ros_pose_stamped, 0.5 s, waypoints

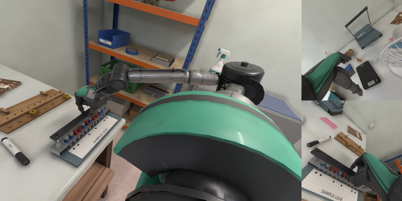R 415 -421 846, 6 0 -100, 100 -5 6, 9, tips 15 29 124, 15 61 126, 6 45 63, -10 43 56, -22 42 51. L 516 242 1132, 0 0 -100, -100 0 0, 96, tips 15 12 123, 21 -106 124, 4 -106 125, -13 -107 122, -28 -104 102. Base. Head -72 30. Camera 130 -86 1223, 15 -82 -55, -93 -31 22
right_pose: {position: {x: 0.4147, y: -0.4209, z: 0.8462}, orientation: {x: 0.726, y: 0.687, z: 0.022, w: 0.020}}
right_gripper: {position: 0.0088}
right_thumb: {thumb_x: 0.0151, thumb_y: 0.0295, thumb_z: 0.1243}
right_index: {index_x: 0.0154, index_y: 0.0612, index_z: 0.1256}
right_middle: {middle_x: 0.0064, middle_y: 0.0453, middle_z: 0.0627}
right_ring: {ring_x: -0.0101, ring_y: 0.0434, ring_z: 0.0558}
right_little: {little_x: -0.0220, little_y: 0.0421, little_z: 0.0510}
left_pose: {position: {x: 0.5158, y: 0.2416, z: 1.1321}, orientation: {x: -0.707, y: 0.707, z: -0.001, w: 0.001}}
left_gripper: {position: 0.0960}
left_thumb: {thumb_x: 0.0151, thumb_y: 0.0120, thumb_z: 0.1231}
left_index: {index_x: 0.0211, index_y: -0.1057, index_z: 0.1242}
left_middle: {middle_x: 0.0040, middle_y: -0.1062, middle_z: 0.1253}
left_ring: {ring_x: -0.0125, ring_y: -0.1069, ring_z: 0.1215}
left_little: {little_x: -0.0281, little_y: -0.1044, little_z: 0.1022}
base: {forward: 0.0000, left: 0.0000, turn_left: 0.000}
head: {pan: -1.255, tilt: 0.524}

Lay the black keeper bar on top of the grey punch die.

right_pose: {position: {x: 0.4137, y: -0.4203, z: 0.8397}, orientation: {x: 0.726, y: 0.687, z: 0.022, w: 0.020}}
right_gripper: {position: 0.0000}
right_thumb: {thumb_x: 0.0162, thumb_y: 0.0442, thumb_z: 0.1202}
right_index: {index_x: 0.0175, index_y: 0.0474, index_z: 0.1211}
right_middle: {middle_x: 0.0063, middle_y: 0.0455, middle_z: 0.0628}
right_ring: {ring_x: -0.0102, ring_y: 0.0436, ring_z: 0.0555}
right_little: {little_x: -0.0216, little_y: 0.0422, little_z: 0.0511}
base: {forward: 0.0000, left: 0.0001, turn_left: 0.000}
head: {pan: -1.254, tilt: 0.524}
